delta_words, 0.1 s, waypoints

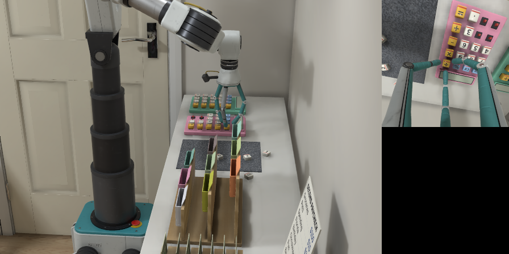R 127 803 1820, 0 100 0, 35 0 94, 32, tips 0 -20 199, 23 13 200, -18 11 200. Base. Camera 853, 0 41 91, 100 0 0

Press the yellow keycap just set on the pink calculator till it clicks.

R right 10 up 1 near 12 ccw 1 close 2t500500500i496497499m501499500 B500500500
